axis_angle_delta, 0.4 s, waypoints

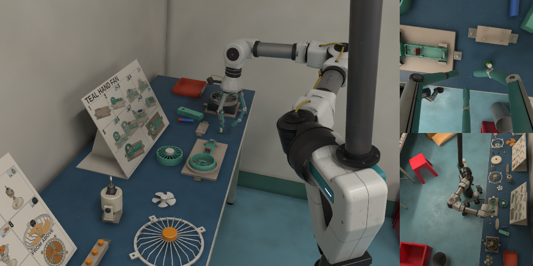R 171 -654 78, 1 0 -100, -72 -69 -1, 37, tips 0 -24 199, 21 12 200, -22 13 199. Base. Camera 547 600 760, -19 -85 -49, -98 17 8

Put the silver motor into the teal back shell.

position: -9.3 -14.0 0.2; rotation: -0.01 0.01 -1.00 24.6; gripper: 3.1; thumb: 0.0 0.2 0.0; index: -0.2 -0.2 0.0; middle: 0.3 -0.2 0.0
base: 0.0 0.0 0.0
